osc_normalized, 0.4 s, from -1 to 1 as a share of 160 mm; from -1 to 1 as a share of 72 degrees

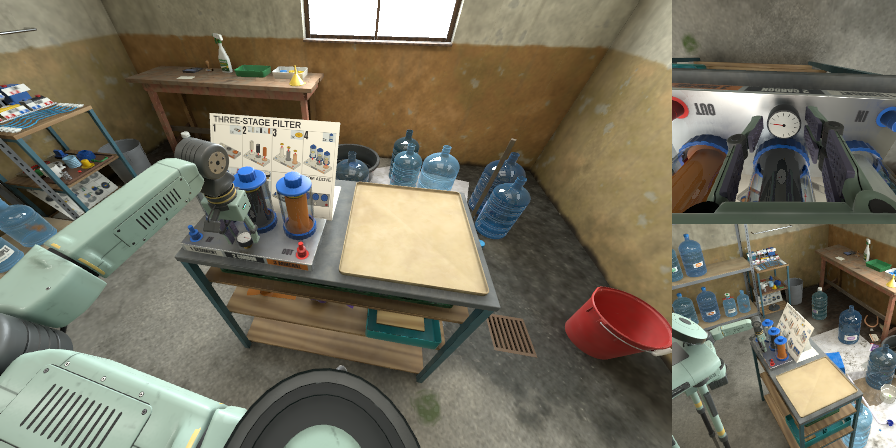R 706 182 76, 10 -3 -99, 27 96 0, 53. Camera 237 -10 557, 70 -9 -70, -12 -99 0

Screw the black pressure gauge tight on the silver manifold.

[-0.028, 0.011, 0.147, -0.031, -0.064, 0.065, 0.12]
